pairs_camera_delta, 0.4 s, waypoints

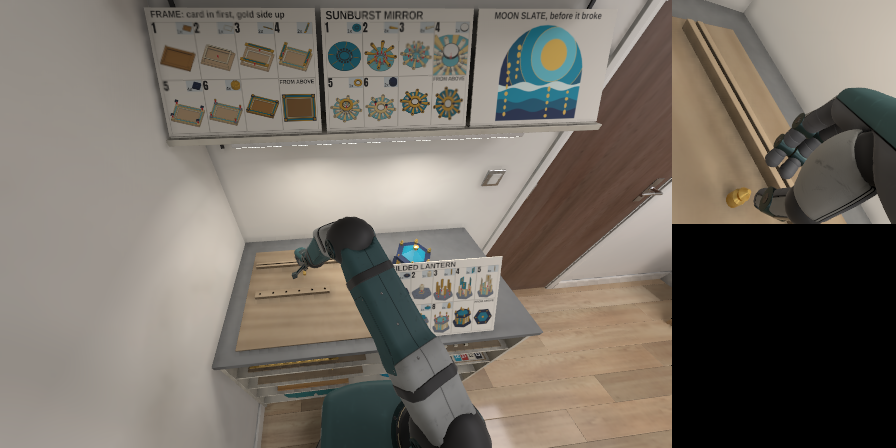R -145 184 995, -1 66 75, -52 -65 56, 19, tips 15 30 124, 24 63 125, 6 64 126. Base. Camera 1706, 0 -74 -68

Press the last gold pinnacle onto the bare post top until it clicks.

position x=+0 y=+24 z=+22 grip=+1 thumb thumb_x=+0 thumb_y=+0 thumb_z=+0 index index_x=+0 index_y=+0 index_z=+0 middle middle_x=-1 middle_y=-1 middle_z=-1 | base forward=+0 left=+0 turn_left=+0.0
